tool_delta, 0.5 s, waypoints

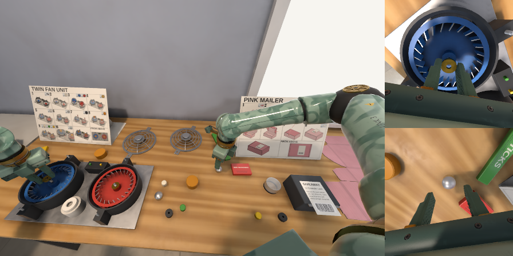R 123 509 344, 0 100 0, 55 0 83, 54. L -560 492 259, 0 100 0, 75 0 66, 27. Base. Camera 1385, 0 67 74, 100 0 0

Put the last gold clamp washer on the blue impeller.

R500500500 L500501505500500500473 B500500500
